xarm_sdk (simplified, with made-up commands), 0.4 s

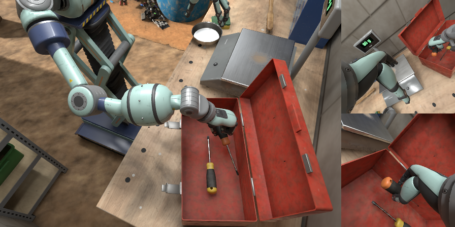R 728 -272 91, 13 -10 -99, 86 51 6, 14, tips 15 26 124, 15 66 125, 7 45 63, -10 43 55. L 557 -31 325, 0 0 -100, -100 0 0, 96, tips 15 12 123, 21 -106 124, 4 -106 125, -13 -107 122. Camera 737 -658 803, -24 46 -85, 91 41 -4
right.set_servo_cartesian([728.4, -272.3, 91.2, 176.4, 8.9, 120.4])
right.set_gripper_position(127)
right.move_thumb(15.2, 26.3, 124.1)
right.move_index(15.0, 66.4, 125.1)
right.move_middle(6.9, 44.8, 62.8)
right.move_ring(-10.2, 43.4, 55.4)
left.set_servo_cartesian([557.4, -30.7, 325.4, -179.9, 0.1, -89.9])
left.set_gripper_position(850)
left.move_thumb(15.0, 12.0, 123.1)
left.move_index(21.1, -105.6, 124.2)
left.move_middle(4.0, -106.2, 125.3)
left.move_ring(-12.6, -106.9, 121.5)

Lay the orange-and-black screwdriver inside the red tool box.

right.set_servo_cartesian([730.9, -271.7, 37.6, 176.6, 8.8, 120.8])
right.set_gripper_position(0)
right.move_thumb(17.1, 53.3, 115.1)
right.move_index(19.6, 39.5, 115.0)
right.move_ring(-10.2, 43.0, 55.7)
left.set_servo_cartesian([556.8, -30.5, 325.7, -179.9, 0.1, -90.0])
